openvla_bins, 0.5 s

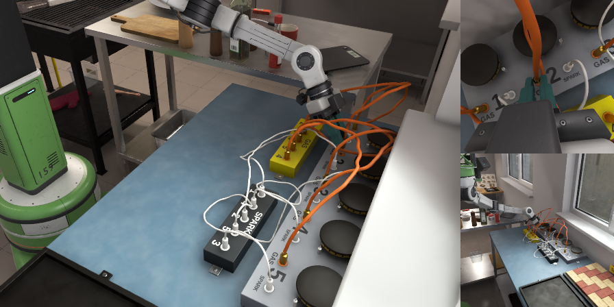R 293 -41 1099, 42 90 14, -71 42 -57, 13. Base. Camera 721, 1 -79 -61

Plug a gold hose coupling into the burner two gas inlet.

127 133 131 128 128 128 1 128 128 128
